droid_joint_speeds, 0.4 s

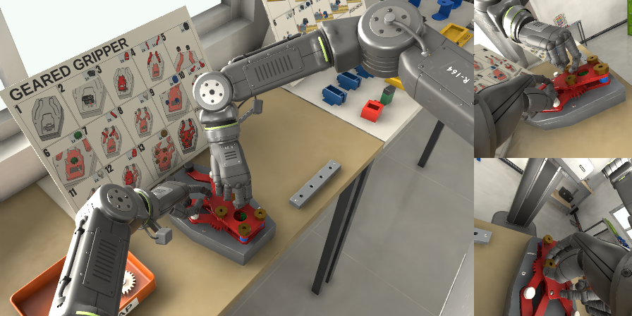R joints 102 24 -120 75 145 -79 -110, 490 -94 77, 0 0 -100, -81 59 0, 11, tips 13 28 104, 20 51 105, 5 51 105, -8 34 53, -18 32 49. L joints 80 26 -95 73 132 -48 -49, 539 -16 53, -21 -27 -94, -21 95 -22, 0, tips 28 -65 79, 25 -94 101, 5 -34 54, -8 -31 49, -19 -31 46. Torso joints 605. Base. Camera 199 316 701, 40 -56 -72, -80 -59 1

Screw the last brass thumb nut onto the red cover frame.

[0.14, 0.61, -0.03, 0.87, -0.39, 1.36, 1.86, 1.00, -0.001, -0.005, 0.002, 0.001, 0.003, 0.002, -0.002, 0.003, 0.001, 0.000, 0.000, -0.005, -0.001, 0.001, -0.006, 0.00, 0.00, 0.00, 0.00, 0.00, 0.00, 0.00, 1.00, 0.000, 0.000, 0.000, -0.001, -0.003, 0.000, 0.000, 0.000, 0.000, 0.000, 0.000, 0.000, 0.000, 0.000, 0.000, 0.000, 0.000, 0.000, 0.000]
